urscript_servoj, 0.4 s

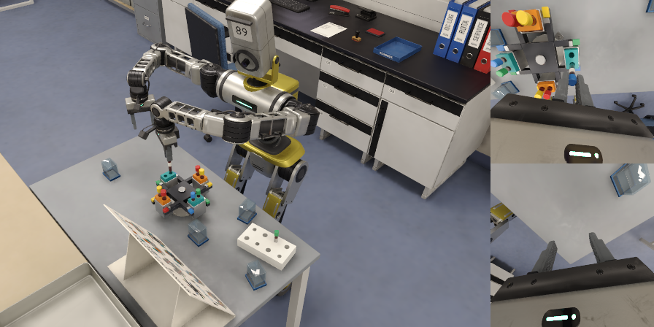R joints 89 92 -79 128 -84 98 -22, 300 -370 173, 0 0 -100, 85 -53 0, 62. L joints 106 -10 -97 75 -72 85 59, 381 -133 184, 0 0 -100, -41 -91 0, 15. Torso joints 383. Base. Camera 1168 877 1202, -59 -49 -64, -65 76 2
servoj([1.5569, 1.6140, -1.3848, 2.2312, -1.4644, 1.7040, -0.3861]) # right
rq_move(111) # right
servoj([1.8438, -0.1805, -1.6929, 1.3054, -1.2635, 1.4845, 1.0354]) # left
rq_move(221) # left
set_torso([0.383])
set_base([0.000, 0.000, 0.0000])

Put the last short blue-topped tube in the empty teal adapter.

servoj([1.7987, -0.1806, -1.7340, 1.3260, -1.3002, 1.4359, 1.0489]) # left
rq_move(230) # left
set_base([0.000, 0.000, -0.0002])
